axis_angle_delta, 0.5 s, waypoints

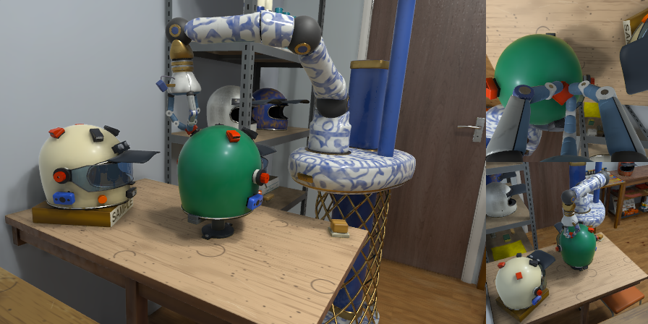R 549 -145 318, -8 5 -100, -19 -98 -4, 16, tips 0 -16 144, 9 6 143, -13 16 145. Base. Camera 1075 671 429, -66 -72 -21, -74 67 5

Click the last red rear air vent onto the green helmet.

position: 0.1 -0.6 0.4; rotation: 1.00 0.00 -0.05 0.3; gripper: 0.1; thumb: 0.0 0.9 -0.5; index: -1.2 -0.6 -0.7; middle: 1.2 -1.9 -0.9
base: 0.0 0.0 0.1
